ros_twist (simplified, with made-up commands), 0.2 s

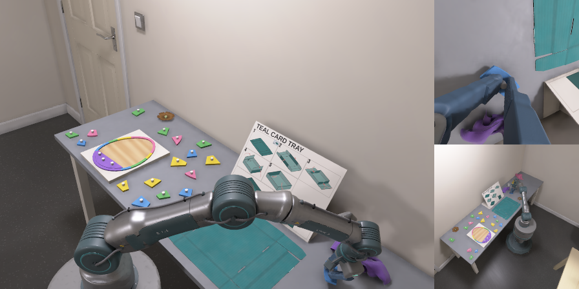R 350 -628 800, 25 19 -95, 76 56 32, 11. Base. Camera -461 -522 1768, 76 29 -57, 39 -92 5

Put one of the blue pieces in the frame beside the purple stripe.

twist: {linear: {x: 0.030, y: 0.094, z: 0.088}, angular: {x: 0.00, y: 0.00, z: -0.05}}
gripper: {position: 0.007}
cmd_vel: {linear: {x: 0.000, y: 0.000}, angular: {z: 0.00}}
